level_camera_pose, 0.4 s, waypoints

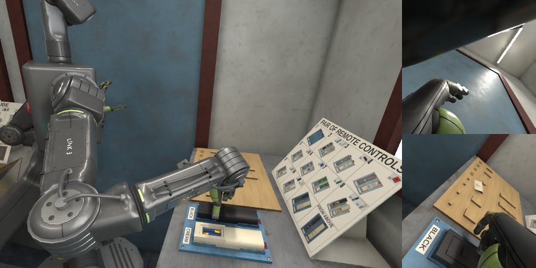R 70 398 496, -1 100 0, 9 0 100, 40, tips 16 12 110, 14 91 111, 6 43 74, -10 40 66, -22 39 60. L -365 172 927, 82 -49 29, 50 86 6, 96, tips 15 12 123, 21 -106 124, 4 -106 125, -13 -107 122, -28 -104 102. Base. Camera 435, 3 33 94, 100 -8 0
R518600374499600500509500600040t500500500i500500500m500500500r500500500l500500500 L409543482582451529550586506096t500500500i500500500m500500500r500500500l500500500 B500500500

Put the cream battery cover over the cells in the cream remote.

R520594374499600500509500600021t500509497i502482497 L408543482582451529550586506096
